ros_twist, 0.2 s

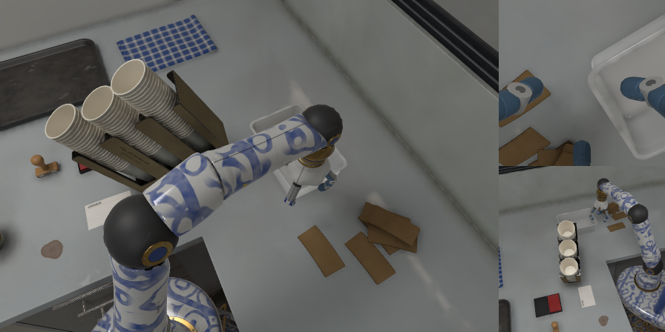R 493 -179 132, 7 3 -100, 97 -23 6, 76, tips 0 -46 146, 40 23 147, -40 23 147. Base. Camera 114 -208 831, 48 20 -86, 35 -94 -3

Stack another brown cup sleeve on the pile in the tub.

twist: {linear: {x: -0.237, y: -0.128, z: -0.024}, angular: {x: -0.03, y: 0.20, z: -1.31}}
gripper: {position: 0.076}
thumb: {thumb_x: 0.000, thumb_y: 0.000, thumb_z: 0.000}
index: {index_x: 0.000, index_y: 0.000, index_z: 0.000}
middle: {middle_x: 0.000, middle_y: 0.000, middle_z: 0.000}
cmd_vel: {linear: {x: 0.000, y: 0.000}, angular: {z: 0.00}}
